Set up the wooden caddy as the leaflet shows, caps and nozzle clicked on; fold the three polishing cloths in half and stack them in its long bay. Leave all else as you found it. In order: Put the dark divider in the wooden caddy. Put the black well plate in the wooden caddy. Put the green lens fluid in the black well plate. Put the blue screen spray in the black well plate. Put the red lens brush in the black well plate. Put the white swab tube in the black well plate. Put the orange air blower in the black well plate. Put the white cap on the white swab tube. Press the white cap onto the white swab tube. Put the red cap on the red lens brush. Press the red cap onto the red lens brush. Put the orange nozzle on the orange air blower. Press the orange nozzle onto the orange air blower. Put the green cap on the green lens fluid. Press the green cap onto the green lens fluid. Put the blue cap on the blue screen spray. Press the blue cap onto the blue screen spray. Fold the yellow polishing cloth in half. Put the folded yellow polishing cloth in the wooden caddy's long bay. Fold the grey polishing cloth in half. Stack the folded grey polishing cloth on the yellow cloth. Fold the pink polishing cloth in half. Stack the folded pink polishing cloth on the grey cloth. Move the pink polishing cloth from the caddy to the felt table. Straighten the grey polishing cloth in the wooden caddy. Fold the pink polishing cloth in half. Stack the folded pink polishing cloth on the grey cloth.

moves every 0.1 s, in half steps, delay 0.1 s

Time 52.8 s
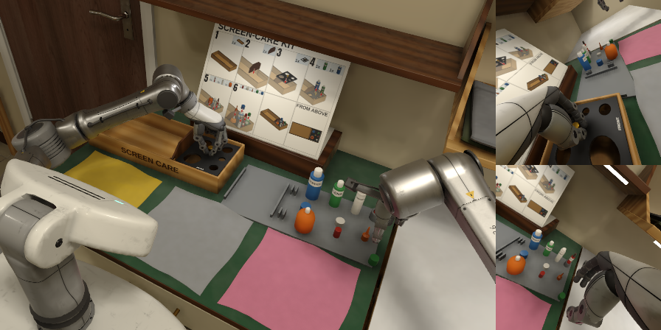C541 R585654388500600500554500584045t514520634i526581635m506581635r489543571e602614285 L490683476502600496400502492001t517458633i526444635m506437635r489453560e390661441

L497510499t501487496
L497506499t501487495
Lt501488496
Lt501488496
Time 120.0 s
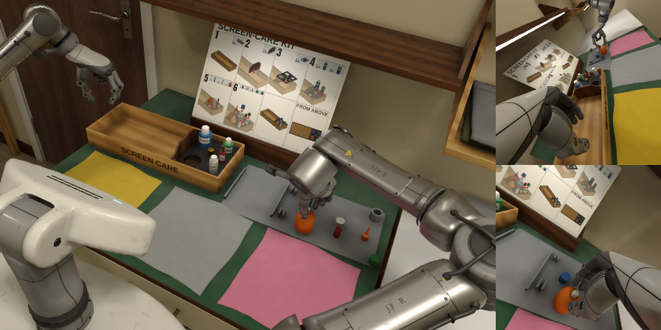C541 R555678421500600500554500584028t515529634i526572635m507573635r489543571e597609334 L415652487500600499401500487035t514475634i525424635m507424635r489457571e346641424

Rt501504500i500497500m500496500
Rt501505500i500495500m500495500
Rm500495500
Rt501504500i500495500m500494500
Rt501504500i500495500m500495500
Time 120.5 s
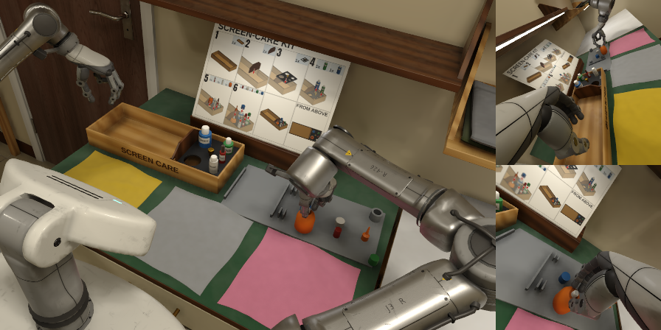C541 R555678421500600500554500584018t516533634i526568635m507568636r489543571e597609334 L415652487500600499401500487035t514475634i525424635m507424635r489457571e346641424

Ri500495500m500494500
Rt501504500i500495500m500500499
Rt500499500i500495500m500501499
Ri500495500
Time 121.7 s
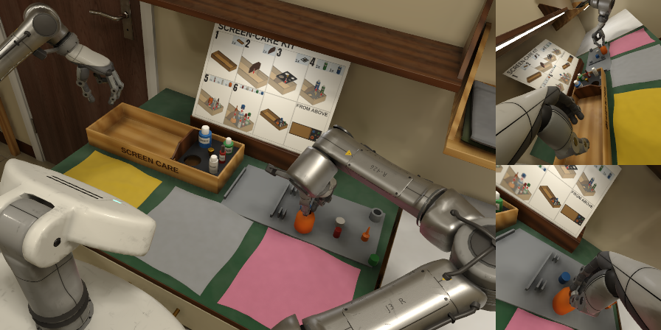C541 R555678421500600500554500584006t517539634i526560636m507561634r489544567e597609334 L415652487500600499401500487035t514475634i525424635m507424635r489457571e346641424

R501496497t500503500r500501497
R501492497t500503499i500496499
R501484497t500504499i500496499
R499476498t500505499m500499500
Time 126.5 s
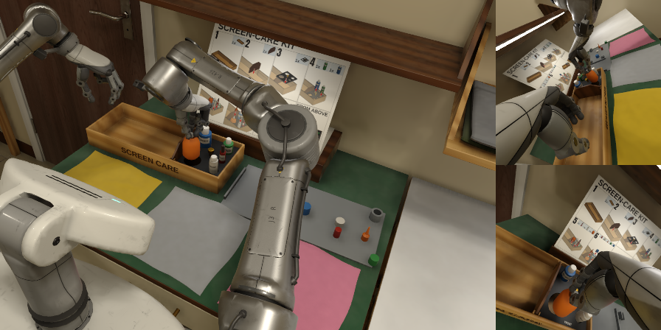C541 R478663470500600499554500584002t517540634i526558636m506558634r489547561e530606390 L415652487500600499401500487035t514475634i525424635m507424635r489457571e346641424

R502524499t497511497m500499500
R501516497t497511496
Rt497511496
R501500497t497511496
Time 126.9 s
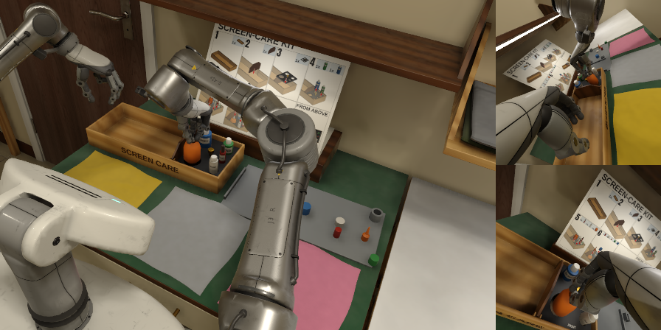C541 R478667471500600500554500584002t517540634i526558636m506559634r489547561e530608391 L415652487500600499401500487035t514475634i525424635m507424635r489457571e346641424

Rt496510496
Rt496510496
Rt496510496
R501502497t496510497
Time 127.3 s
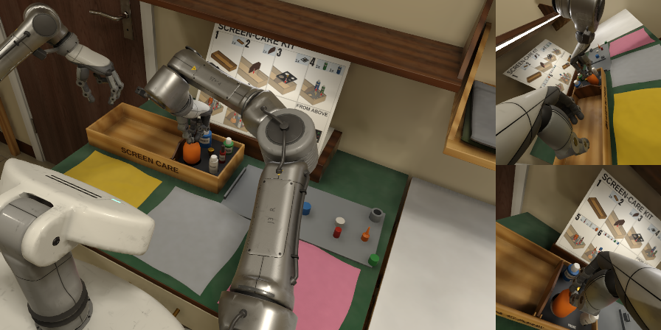C541 R478667471500600500554500584002t517540634i526558636m506558634r489547561e530608391 L415652487500600499401500487035t514475634i525424635m507424635r489457571e346641424

R503506497t496511497
R504510498t496511497
R502510499t496511496
R501510497t496511496
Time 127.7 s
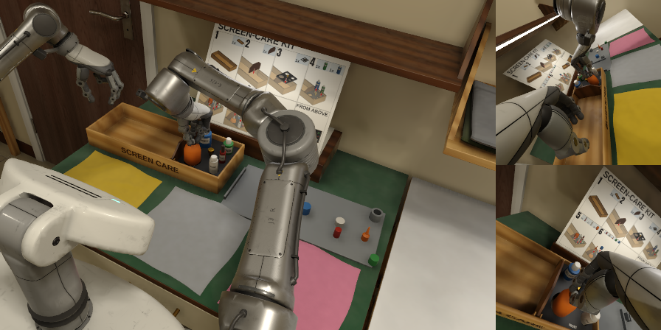C541 R479669471500600500554500584002t517540634i526558636m506558634r489547561e531609391 L415652487500600499401500487035t514475634i525424635m507424635r489457571e346641424

R500510496500500500500t496511496
R500510496t496510496
R501512497t496510497
R501508497t496510497
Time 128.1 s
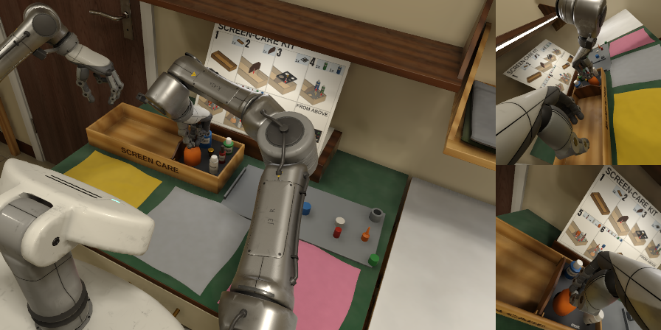C541 R479672471500600500554500584002t517540634i526558636m506558634r489547561e531610392 L415652487500600499401500487035t514475634i525424635m507424635r489457571e346641424

Rt496510497
Rt496510496
R501498497t496510496
Rt496510497
Rt496510497
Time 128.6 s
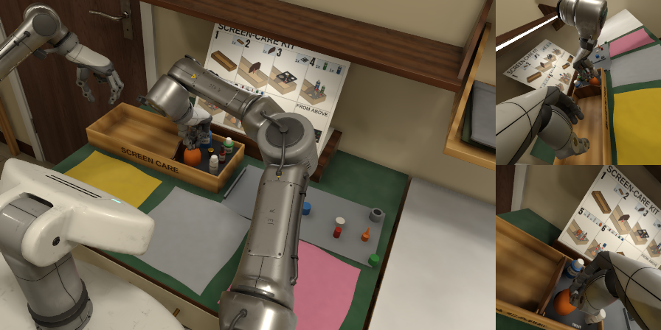C541 R478673471500600500554500584002t517540634i526558636m506558634r489547561e531610392 L415652487500600499401500487035t514475634i525424635m507424635r489457571e346641424

Rt496510497
R501502497t496511497m500498499
R500508496t496511497
R500512496t496511496
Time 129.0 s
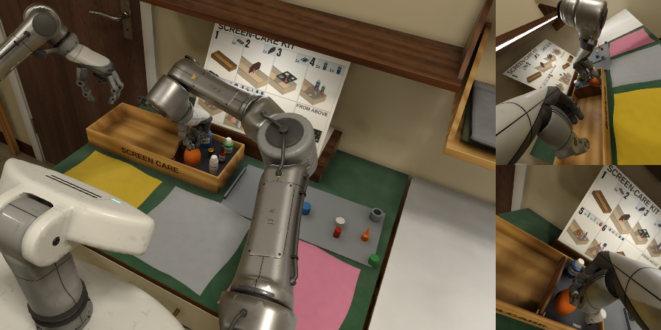C541 R478674471500600500554500584002t517540634i526558636m506558634r489547561e531611392 L415652487500600499401500487035t514475634i525424635m507424635r489457571e346641424

R502514495t496511496i497491496
R502516495t496511496
R502514495t496511496
R501508497t496511496
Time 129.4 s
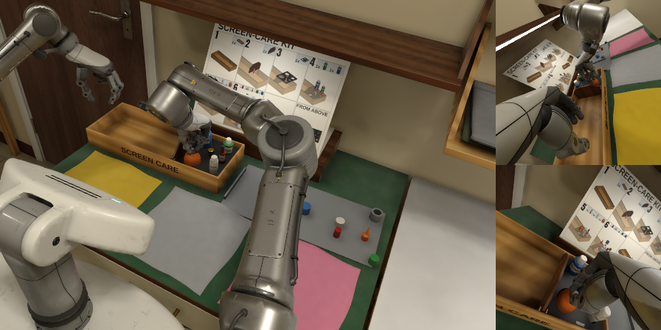C541 R478677470500600500554500584002t517540634i526558636m506558634r489547561e531612393 L415652487500600499401500487035t514475634i525424635m507424635r489457571e346641424

R501502497t496511497i499493498
Rt496511497
Rt496511497i498491497
Rt496511496
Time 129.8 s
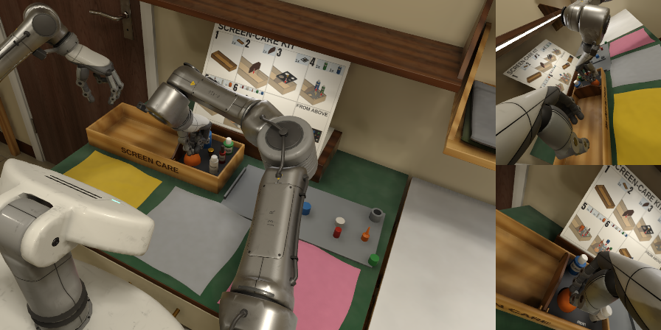C541 R478677470500600500554500584001t517540634i526558636m506558634r489547561e531613393 L415652487500600499401500487035t514475634i525424635m507424635r489457571e346641424

Rt496511496
Rt498505498i499495498m500499499
Rt500500501i501500500m500500501
Rt500499500i500501500m500501500
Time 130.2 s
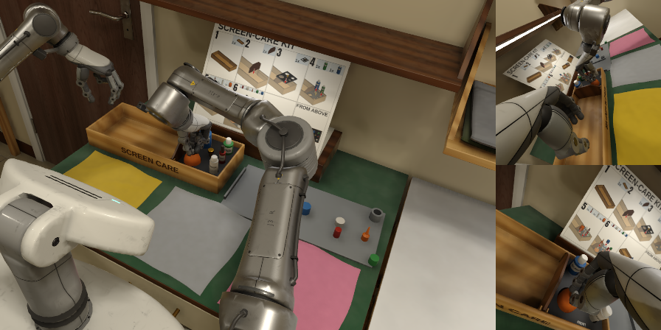C541 R478677470500600500554500584002t517539635i527557636m506558634r489547561e531613393 L415652487500600499401500487035t514475634i525424635m507424635r489457571e346641424

R501502497i500502500
Rm500502500
Rt500499500i500502500m500502500
Rt499495500i500506500m500506501r500500501
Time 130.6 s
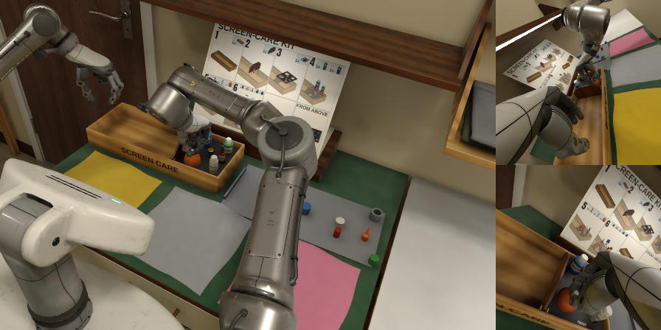C541 R478678470500600500554500584005t516538634i527560636m506559634r489547561e531613393 L415652487500600499401500487035t514475634i525424635m507424635r489457571e346641424

Rt499491500i499512499m500512501r500498505
Rt498488499i498514499m500517501r500497507
Rt499494500i499508500m501516502r500497507
Rt500499500i500502500m501512501r500499505
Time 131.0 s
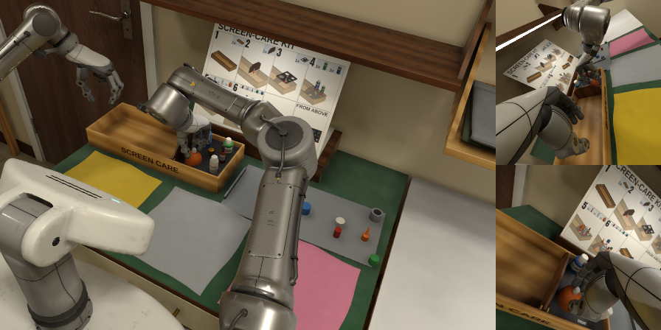C541 R478678470500600500554500584031t515528634i525573635m506576635r489544567e531613393 L415652487500600499401500487035t514475634i525424635m507424635r489457571e346641424

Rm500500501r500500504
Rm500494500
Rm500493500
hold
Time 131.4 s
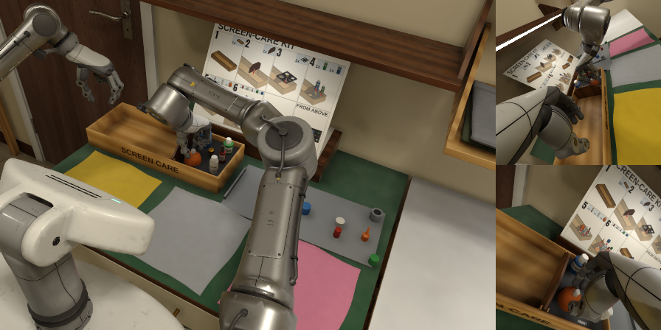C541 R478678470500600500554500584028t515529634i526572635m507574635r489544571e531613393 L415652487500600499401500487035t514475634i525424635m507424635r489457571e346641424

Rm500498500
hold
hold
R501484497
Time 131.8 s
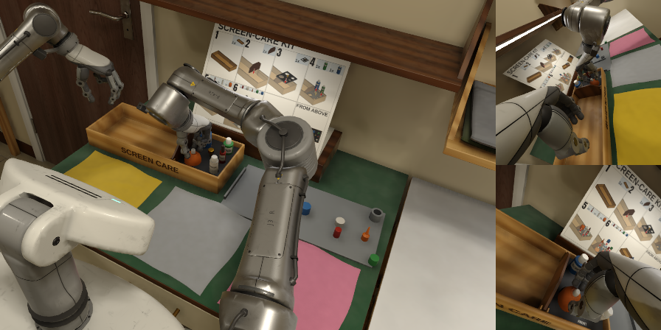C541 R478678470500600500554500584027t515529634i526572635m507572635r489544571e531613393 L415652487500600499401500487035t514475634i525424635m507424635r489457571e346641424

R501468497
R501452497
R503444497
R510444493
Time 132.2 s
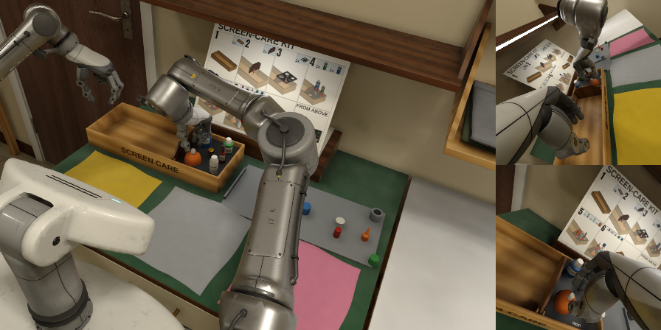C541 R479669470500600500554500584027t515529634i526572635m507572635r489544571e531609391 L415652487500600499401500487035t514475634i525424635m507424635r489457571e346641424

R521452488500502500500
R536470483500506500500
R549484478500510500500t500498500i500502500m500502500
R560496473500512500500t499495500i500505500m500506500
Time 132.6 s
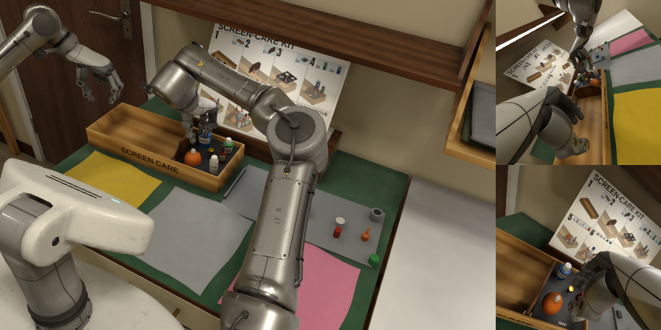C541 R485663468500600500558500582027t515529634i526572635m507572635r489544571e536604388 L415652487500600499401500487035t514475634i525424635m507424635r489457571e346641424

R565504470500510500500t499493500i500507500m500508500
R565506470498510501500
R565506470498512501500
R565504470499512498500
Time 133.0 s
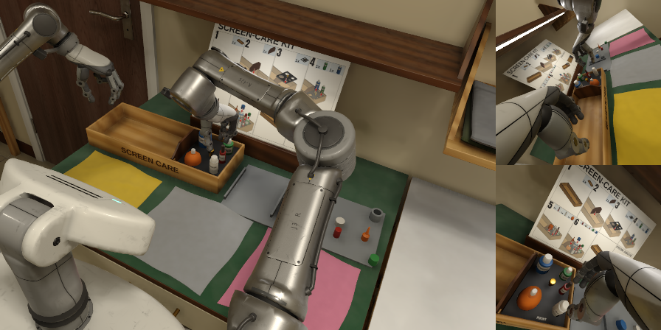C541 R497664462499600500563500578041t514523634i526579635m507580635r489544571e545603385 L415652487500600499401500487035t514475634i525424635m507424635r489457571e346641424

R565504470499512498500
R565504470500512500500
R565506470498510501500
R565506470498510501500
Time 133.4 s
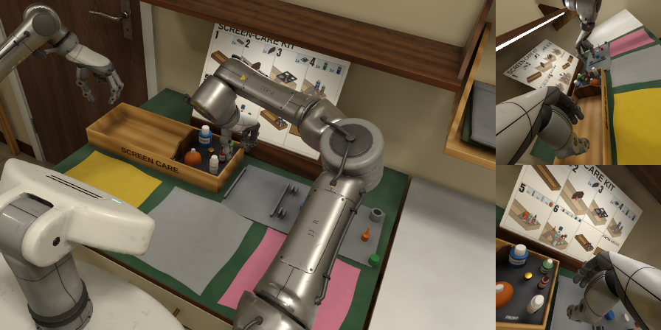C541 R512665456500600500570500571041t514522634i526579635m507580635r489544571e558603378 L415652487500600499401500487035t514475634i525424635m507424635r489457571e346641424

R565506470500512500500
R565504470499512498500
R565504470499512498500
R565506470500510500500
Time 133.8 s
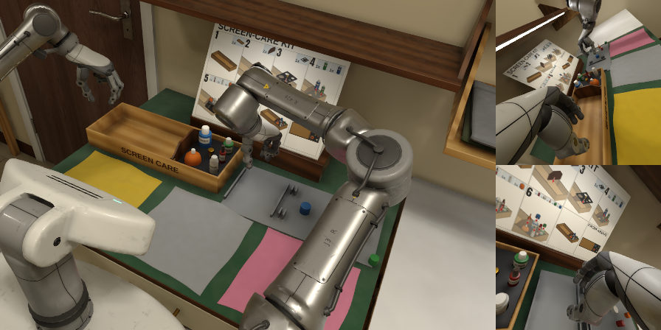C541 R526667450500600500576500565041t514522634i526579635m507580635r489544571e567603371 L415652487500600499401500487035t514475634i525424635m507424635r489457571e345641424

R566506472500510500500
R568504471500512500500
R565504470498512501500
R565504470500512500500
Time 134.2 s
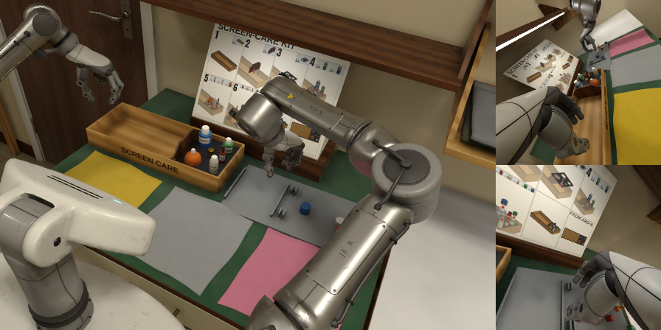C541 R540668444499600500581500559041t514522634i526579635m507580635r489544571e576603363 L415652487500600499401500487035t514475634i525424635m507424635r489457571e345641424

R565506470499512498500
R567506469499512498500
R565506470500510500500
R565506470500510500500
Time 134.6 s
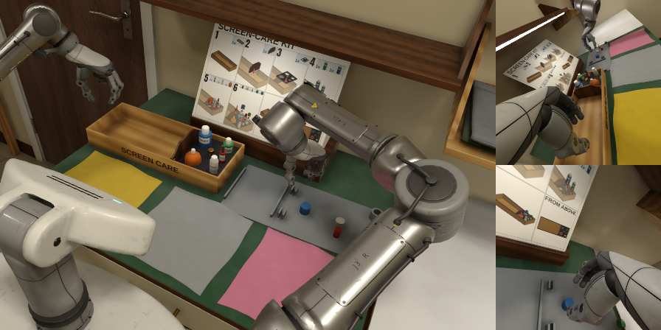C541 R554670438500600500585500552041t514522634i526579635m507580635r489544571e583605355 L415652487500600499401500487035t514475634i525424635m507424635r489457571e345641424

R565504470500512500500
R565504470500512500500e524502465
R565506470500512500500e522502466
R564506471500510500500
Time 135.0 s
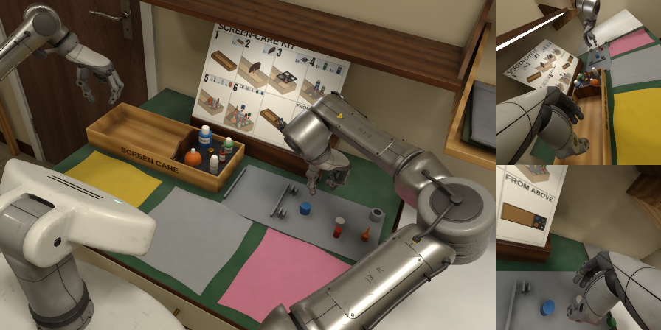C541 R567671433500600500589500545041t514522634i526579635m507580635r489544571e589605347 L415652487500600499401500487035t514475634i525424635m507424635r489457571e345641424

R562508472500510500500
R555518475499510498500
R544528480499508498500
R527544488
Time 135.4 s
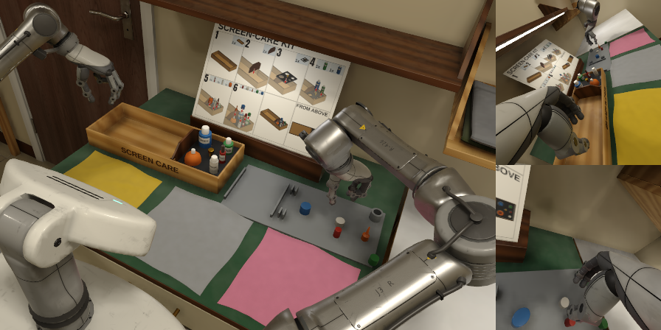C541 R578674428500600500592500539041t514522634i526579635m507580635r489544571e593607341 L415652487500600499401500487035t514475634i525424635m507424635r489457571e345641424

R514556492500502500500
R505556496
R501550497
R499540498
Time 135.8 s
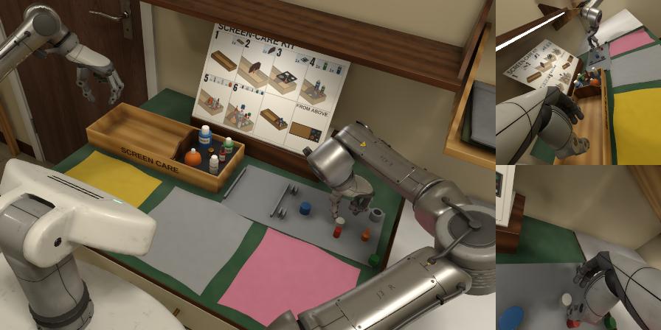C541 R581686427500600500593500538041t514522634i526579635m507580635r489544571e595612342 L415652487500600499401500487035t514475634i525424635m507424635r489457571e345641424

R499530498
hold
R501502497
hold
